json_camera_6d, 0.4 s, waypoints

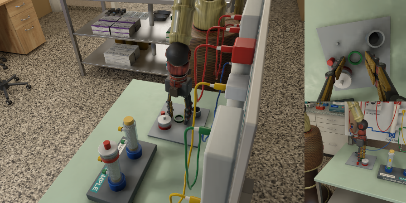R 108 56 1046, 7 78 62, 88 24 -40, 58. Base. Camera 734, -8 -78 -62
{"arm": {"position": [0.108, 0.056, 1.046], "rotation": [0.463, -0.574, 0.676, 0.884, 0.237, -0.404], "gripper": 0.058}, "base": [0.000, 0.000, 0.000]}

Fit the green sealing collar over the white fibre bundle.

{"arm": {"position": [0.108, 0.057, 1.048], "rotation": [0.463, -0.573, 0.677, 0.884, 0.237, -0.404], "gripper": 0.037}, "base": [0.000, 0.000, 0.000]}
